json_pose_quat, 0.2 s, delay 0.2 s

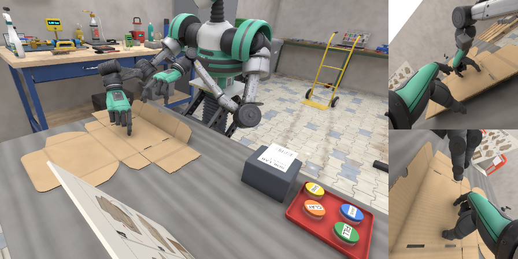R 553 25 16, 1 0 -100, 27 96 0, 52, tips 15 1 124, 15 91 125, 6 44 74, -10 40 66, -21 39 59. L 435 55 105, 35 2 -94, -94 -4 -35, 96, tips 16 11 123, 23 -106 124, 6 -103 126, -10 -40 66, -21 -39 60. Base. Camera 871 670 409, -64 -59 -49, -70 71 7
{"right": {"position": [0.553, 0.025, 0.016], "rotation": [0.003, 0.135, 0.991, 0.001], "gripper": 0.052, "thumb": [0.015, 0.001, 0.124], "index": [0.015, 0.091, 0.125], "middle": [0.006, 0.044, 0.074], "ring": [-0.010, 0.040, 0.066], "little": [-0.021, 0.039, 0.059]}, "left": {"position": [0.435, 0.055, 0.105], "rotation": [0.130, -0.712, 0.680, -0.119], "gripper": 0.096, "thumb": [0.016, 0.011, 0.123], "index": [0.023, -0.106, 0.124], "middle": [0.006, -0.103, 0.126], "ring": [-0.010, -0.040, 0.066], "little": [-0.021, -0.039, 0.060]}, "base": [0.000, 0.000, 0.000]}

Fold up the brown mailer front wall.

{"right": {"position": [0.563, 0.007, 0.012], "rotation": [-0.079, 0.218, 0.973, 0.019], "gripper": 0.057, "thumb": [0.016, -0.008, 0.124], "index": [0.017, 0.090, 0.129], "little": [-0.022, 0.040, 0.059]}, "left": {"position": [0.418, 0.054, 0.093], "rotation": [0.158, -0.703, 0.678, -0.144], "gripper": 0.075, "thumb": [0.015, -0.003, 0.125], "index": [0.023, -0.089, 0.126], "middle": [0.006, -0.091, 0.125], "ring": [-0.010, -0.040, 0.067]}}
